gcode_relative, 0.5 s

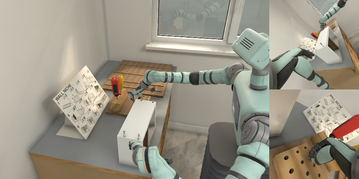R 632 -276 76, 0 0 -100, 94 34 0, 0, tips 13 33 104, 19 48 105, 6 44 104. L 480 314 234, 15 -21 -97, -55 79 -26, 81, tips 12 10 103, 20 -89 104, 5 -90 106. Base. Camera 330 887 912, 22 -82 -52, -97 -25 -2

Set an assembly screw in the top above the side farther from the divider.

T1 G91 G1 X-0.1 Y0.3 Z30.6 A0.0 B0.0 C0.0 S0.0
